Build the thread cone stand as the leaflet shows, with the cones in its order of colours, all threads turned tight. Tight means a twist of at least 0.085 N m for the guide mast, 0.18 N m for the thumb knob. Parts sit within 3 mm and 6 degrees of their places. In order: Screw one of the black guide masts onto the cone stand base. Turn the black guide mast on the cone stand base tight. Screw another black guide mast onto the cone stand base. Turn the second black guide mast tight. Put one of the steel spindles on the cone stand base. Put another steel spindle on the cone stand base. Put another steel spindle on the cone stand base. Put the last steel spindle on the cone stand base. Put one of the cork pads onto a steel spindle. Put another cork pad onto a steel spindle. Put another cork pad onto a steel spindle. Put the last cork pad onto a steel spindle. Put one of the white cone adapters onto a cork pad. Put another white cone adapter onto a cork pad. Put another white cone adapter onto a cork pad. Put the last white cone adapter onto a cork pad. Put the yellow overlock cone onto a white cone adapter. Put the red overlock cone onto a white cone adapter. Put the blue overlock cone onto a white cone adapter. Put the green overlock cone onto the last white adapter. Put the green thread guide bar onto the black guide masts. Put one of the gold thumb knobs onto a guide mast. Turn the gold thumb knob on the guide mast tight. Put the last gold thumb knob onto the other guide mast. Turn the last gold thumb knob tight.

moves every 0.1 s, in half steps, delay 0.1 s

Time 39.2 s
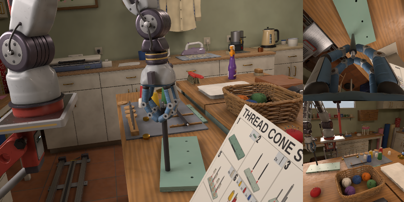C516 R503565443501600500572500431009t518487646i518512646m482506643r482496643e455422460

R486500520500626502500
R491500521500624500500
R495500522501624498500t500518491i499471484r500520489
R501500522502624500500i499472485m500481490r500519490
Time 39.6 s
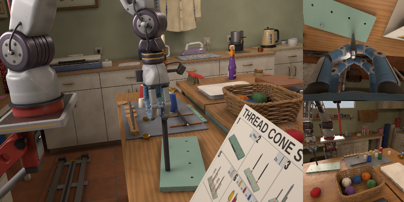C516 R502565447500600500494500400009t518487646i518512646m482506643r482496643e454421462

R505500521502626500500t500517492m500482490r500518490
R509500520500626500500t500516492i499473486m500483491
R513500517500624500500i499474487r500517491
R516500515500624500500i499474487m500484491
